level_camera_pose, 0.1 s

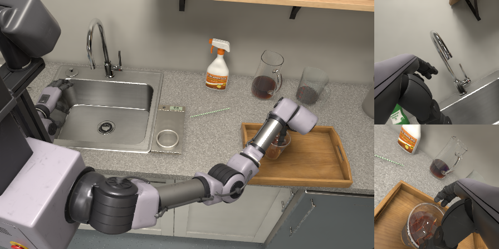R 392 933 754, -1 100 0, 14 0 99, 83, tips 15 -2 124, 25 96 125, 5 95 125, -11 40 66, -27 37 60. L -439 928 901, 25 71 66, -8 70 -71, 96, tips 15 12 123, 26 -105 124, 5 -106 125, -16 -106 122, -40 -102 103. Base. Camera 1083, 3 77 64, 100 -4 0
R598733439499600500514500599083t500500500i500500500m500500500r500500500l500500500 L390732475525571566492570429096t500500500i500500500m500500500r500500500l500500500 B500500500

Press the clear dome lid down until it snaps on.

R598735439499600500514500599083i500501500r500500501l500500501
